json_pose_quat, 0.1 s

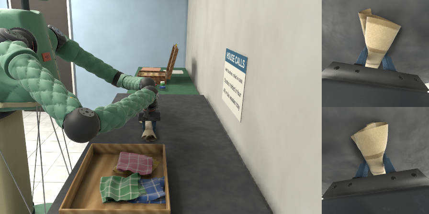R 663 -70 875, -2 18 -98, -100 -10 0, 39. L 649 63 875, 2 -27 -96, 100 9 0, 38. Base. Camera 720 -1458 1431, 0 96 -29, 100 1 2
{"right": {"position": [0.663, -0.070, 0.875], "rotation": [0.060, -0.737, 0.670, 0.066], "gripper": 0.039}, "left": {"position": [0.649, 0.063, 0.875], "rotation": [0.100, 0.668, 0.731, -0.094], "gripper": 0.038}, "base": [0.000, 0.000, 0.000]}

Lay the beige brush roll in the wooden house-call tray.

{"right": {"position": [0.663, -0.069, 0.881], "rotation": [0.061, -0.737, 0.669, 0.067], "gripper": 0.036}, "left": {"position": [0.650, 0.063, 0.882], "rotation": [0.102, 0.667, 0.732, -0.093], "gripper": 0.036}}
